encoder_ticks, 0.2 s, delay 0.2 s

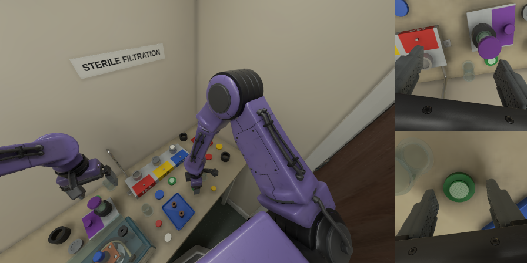R joints 132 -2 10 122 -28 -14 -26, 388 -182 33, 1 0 -100, -93 37 0, 65. L joints 151 14 23 109 -13 -61 46, 470 161 233, 0 0 -100, 7 100 0, 94. Torso joints 825. Base. Camera 122 -41 696, 63 -36 -69, -50 -87 0
3554,2026,2166,3438,1728,1893,1756,65,3770,2206,2312,3287,1904,1353,2572,94,825,0,0,2048

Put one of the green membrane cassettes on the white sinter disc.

3510,2011,2155,3412,1720,1919,1753,65,3771,2206,2312,3288,1904,1354,2572,94,825,0,0,2048
